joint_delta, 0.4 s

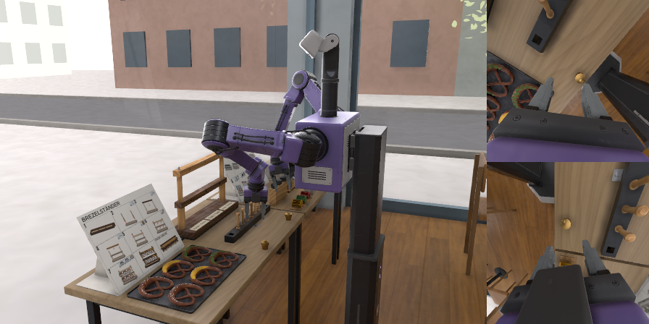R joints 141 26 -5 124 -27 -37 -80, 338 -316 153, -23 5 -97, 94 26 -21, 56. L joints 105 28 52 130 57 64 21, 328 60 146, 8 -9 -99, -91 -42 -3, 54. Torso joints 826. Base. Camera -327 1601 792, 40 -88 -24, -91 -41 -1

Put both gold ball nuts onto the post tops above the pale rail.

R329251457587340999497500 L365416492426435543736500 B500500500
